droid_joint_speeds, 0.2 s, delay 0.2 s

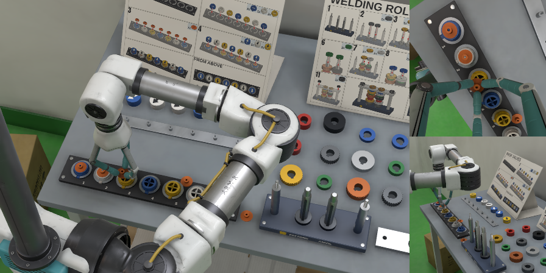R joints 94 17 -84 114 -89 96 -33, 353 60 64, 0 0 -100, 64 -77 0, 16, tips 0 -15 198, 12 7 198, -13 6 198. Torso joints 290. Base. Camera -313 -524 1468, 49 26 -83, 41 -91 -4

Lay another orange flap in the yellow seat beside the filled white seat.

[-0.01, 0.00, -0.01, 0.00, -0.01, -0.01, 0.00, 0.99, 0.000, 0.000, 0.000, 0.000, 0.000, 0.000, 0.000, 0.000, 0.000, 0.000, 0.000, 0.000, 0.00]
